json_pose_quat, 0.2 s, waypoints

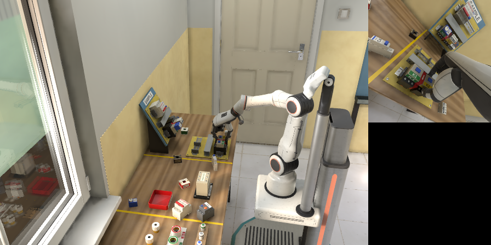R 426 -262 83, 1 -17 -99, 100 4 0, 27, tips 21 33 177, 21 97 178, 9 64 89, -14 61 79, -31 59 72. Camera 184 1550 1215, 22 -84 -49, -97 -24 -3
{"arm": {"position": [0.426, -0.262, 0.083], "rotation": [0.062, 0.689, 0.720, -0.058], "gripper": 0.027, "thumb": [0.021, 0.033, 0.177], "index": [0.021, 0.097, 0.178], "middle": [0.009, 0.064, 0.089], "ring": [-0.014, 0.061, 0.079], "little": [-0.031, 0.059, 0.072]}}

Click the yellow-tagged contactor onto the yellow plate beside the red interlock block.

{"arm": {"position": [0.426, -0.262, 0.086], "gripper": 0.031, "thumb": [0.021, 0.029, 0.177], "index": [0.021, 0.101, 0.178], "middle": [0.009, 0.064, 0.090], "ring": [-0.015, 0.061, 0.080], "little": [-0.031, 0.059, 0.073]}}
